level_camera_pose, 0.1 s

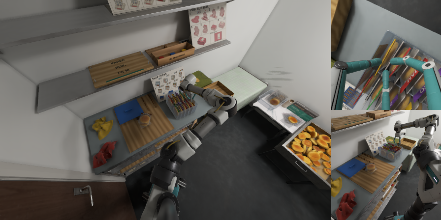R 259 871 703, 23 97 12, -87 26 -43, 21, tips 0 -17 200, 15 9 199, -15 9 200. Base. Head -68 56. Camera 1054, 0 84 55, 100 0 0
R565718426523597512413526457021t500500500i500500500m500500500 B500500500 E500500

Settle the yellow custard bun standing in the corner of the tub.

R567723427527595513416530455020i499499500 E501500
